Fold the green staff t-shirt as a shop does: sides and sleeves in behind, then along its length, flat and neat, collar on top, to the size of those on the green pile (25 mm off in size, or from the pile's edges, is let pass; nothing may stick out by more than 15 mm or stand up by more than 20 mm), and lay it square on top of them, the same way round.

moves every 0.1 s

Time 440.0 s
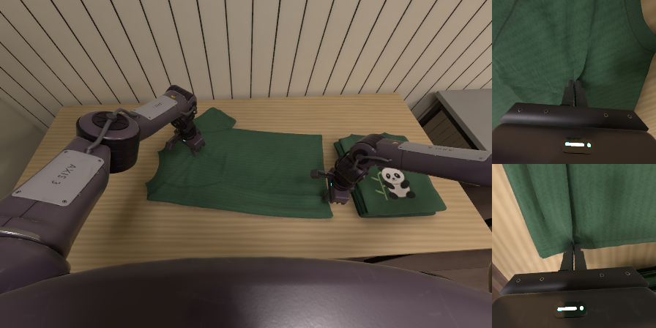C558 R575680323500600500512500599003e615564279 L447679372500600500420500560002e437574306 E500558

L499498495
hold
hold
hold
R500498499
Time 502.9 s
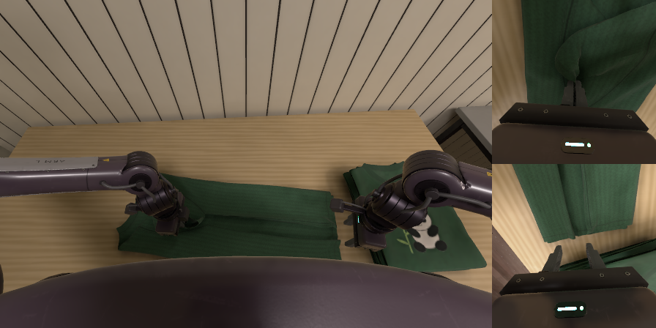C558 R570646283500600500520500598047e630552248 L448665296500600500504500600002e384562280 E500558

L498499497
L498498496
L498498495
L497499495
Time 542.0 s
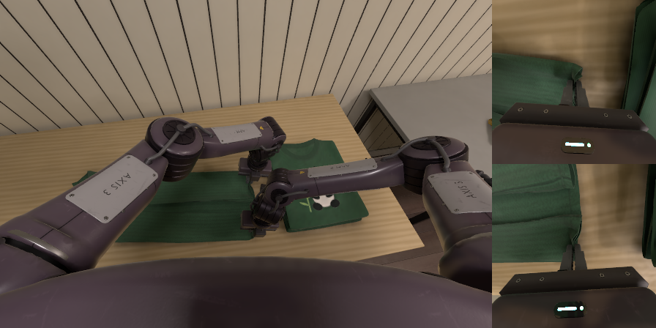C558 R505683295482598500598518500004e584581297 L503682342483598500598517500005e467574302 E500558

hold
R499501499500500499500 L497499498
R498499499 L496498498
R497497498500500498500 L495496499
R496495498 L495493499500501499500
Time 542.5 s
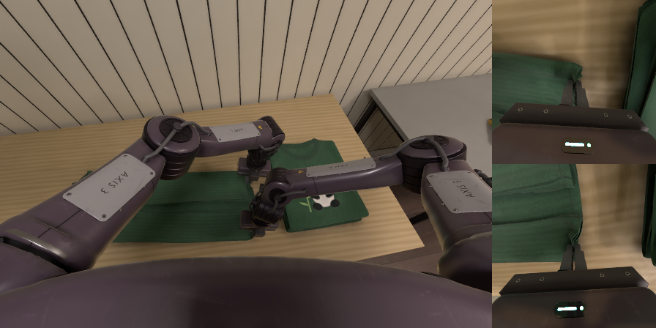C558 R505682295484599500599516500003e583580298 L502682342483598500598517500005e465574303 E500558

R494492498500501498500 L494492499500501498500
R494491499 L493491499501500498500
R494491499500500498500 L493490499501500498500
R494491499 L494490499500500498500
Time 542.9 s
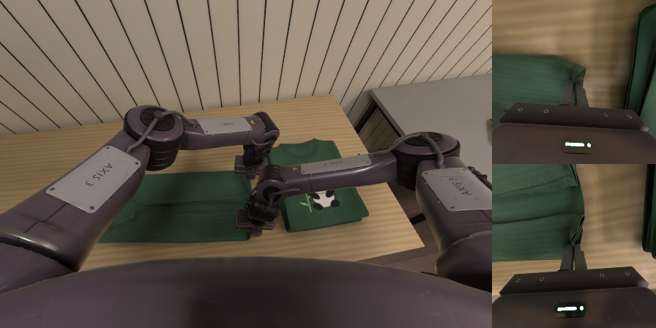C558 R503679295486599500599514499003e581580299 L500678342485599501599515499004e458570306 E500558

R494491499500500498500 L495492499
R495492499500500498500 L495493499500500499500
R496494499 L496494498
R498497498500500499500 L497496498500500499500
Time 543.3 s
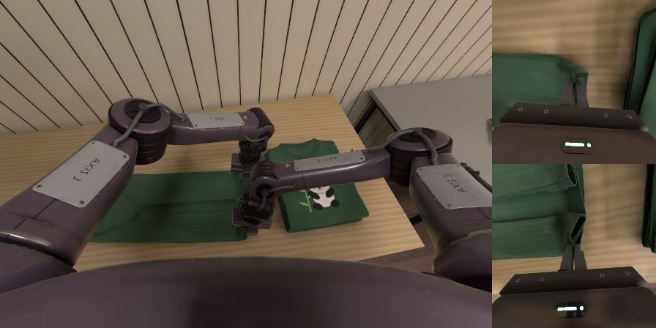C558 R501675295488599500599512499003e578579301 L498675342487599500599513499004e454568307 E500558

R499498498
L499499499
L500499499
R500500499
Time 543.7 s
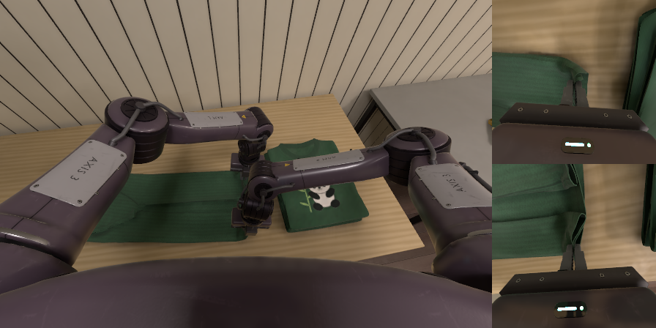C558 R501675294488599500599512499003e577579301 L498675342488599500599512499004e453568307 E500558

hold
hold
hold
R500501499 L500500499
R501502499 L501501499
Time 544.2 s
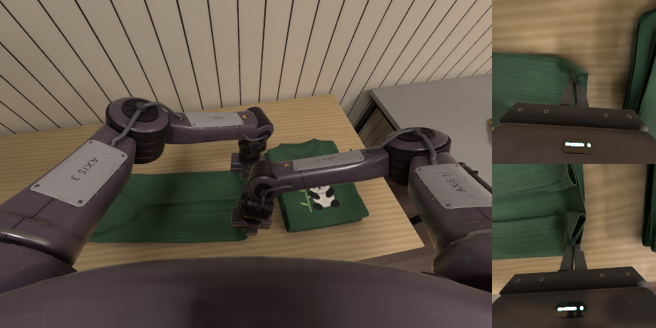C558 R501675294488599500599512499003e577579301 L498675342488599500599512499004e453568307 E500558

R503503500 L503503498
R504504500 L504504499
R505506499 L505505499
R505507499 L506506498
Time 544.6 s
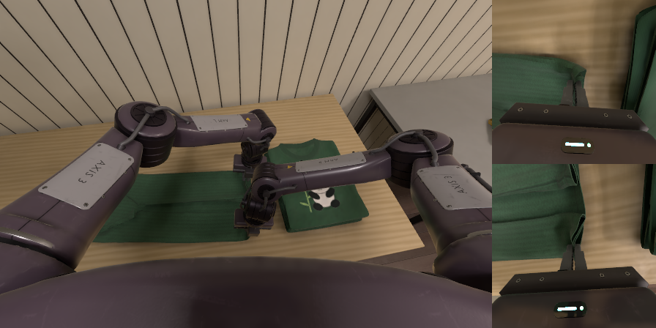C558 R503678294488599500599512499003e579579300 L500677342488599500599512499004e456570306 E500558

R505506500500500500500 L505506499
R505506500 L505506499
R505506500 L505506498
R504505499 L504505498
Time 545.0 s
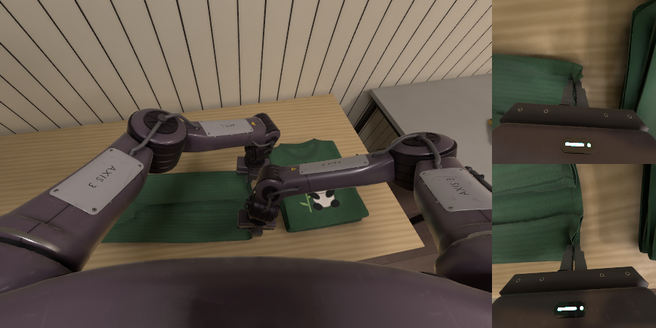C558 R505681295488599500599512499003e580580299 L503680342487599500599513499004e460572305 E500558

R503504499 L502503499
L501501499
R500501499 L501500499
R500500499
